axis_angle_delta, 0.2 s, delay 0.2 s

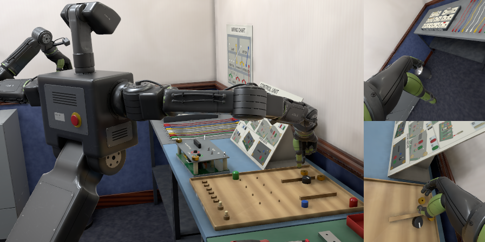R 504 -515 57, -3 0 -100, 95 32 -3, 37, tips 14 21 124, 23 73 125, 6 73 125, -10 40 66, -22 39 59. L 299 500 322, 0 0 -100, -94 -35 1, 96, tips 15 12 123, 21 -106 124, 4 -106 125, -13 -107 122, -28 -104 102. Base. Camera -821 -1066 579, 75 61 -25, 62 -78 -5

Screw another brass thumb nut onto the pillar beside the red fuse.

right position: 0.0 0.0 -0.2; rotation: -0.07 -0.96 -0.29 0.2; thumb: 0.0 0.0 0.0; index: 0.0 0.0 0.0; middle: 0.0 0.0 0.0; ring: 0.0 0.1 -0.1; little: 0.0 0.0 -0.1
left position: 0.0 0.0 0.0; rotation: -0.98 -0.20 -0.05 0.1
base: 0.0 0.0 0.0
